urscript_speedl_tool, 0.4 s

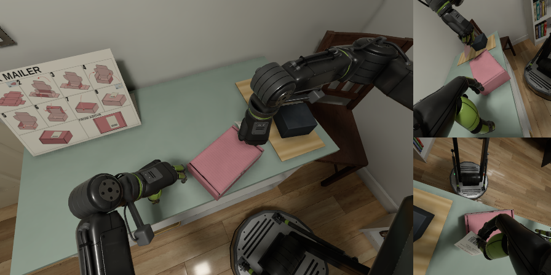R 139 477 306, -2 77 64, 2 64 -77, 0, tips 16 45 121, 23 54 124, 7 54 124, -11 43 56, -22 42 51. L -104 526 131, 0 100 0, -72 0 -70, 73, tips 15 -3 125, 24 -91 126, 7 -91 125, -10 -40 66, -22 -39 60. Base. Camera 1471, 0 87 49, 100 0 0

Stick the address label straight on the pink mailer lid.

speedl(in_tool([-0.079, 0.069, -0.022, 0.16, -0.75, -0.87]), a=5) # right
rq_move(255) # right
set_thumb([0.000, 0.000, 0.000]) # right
set_index([0.000, 0.000, 0.000]) # right
set_middle([0.000, 0.000, 0.000]) # right
set_ring([0.000, 0.000, 0.000]) # right
set_little([0.000, 0.000, 0.000]) # right
speedl(in_tool([0.000, 0.000, 0.000, 0.00, 0.00, 0.00]), a=5) # left
rq_move(61) # left
set_thumb([0.000, 0.000, 0.000]) # left
set_index([0.000, 0.000, 0.000]) # left
set_middle([0.000, 0.000, 0.000]) # left
set_ring([0.000, 0.000, 0.000]) # left
set_little([0.000, 0.000, 0.000]) # left
set_base([0.000, 0.000, 0.000])
